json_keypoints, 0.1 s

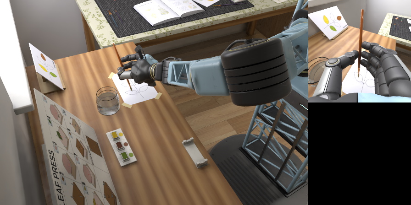R 510 -433 113, 26 -87 -42, -96 -28 0, 4, tips 0 -14 176, 30 13 177, 0 13 177, -30 13 178. Camera 925 460 910, -37 -60 -71, -85 52 1
{"arm": {"points": [479.2, -328.3, 164.1, 521.5, -429.2, 113.3, 498.7, -435.9, 113.3], "thumb": [0.0, -13.6, 175.5], "index": [30.3, 13.2, 177.3], "middle": [0.0, 13.5, 177.5], "ring": [-30.3, 13.3, 177.5]}}

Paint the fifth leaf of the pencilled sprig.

{"arm": {"points": [479.5, -329.7, 156.0, 520.1, -431.0, 105.2, 500.9, -436.7, 105.2], "thumb": [0.0, -4.2, 171.5], "index": [30.3, 7.5, 174.9], "middle": [0.0, 6.9, 174.8], "ring": [-30.3, 8.0, 175.4]}}
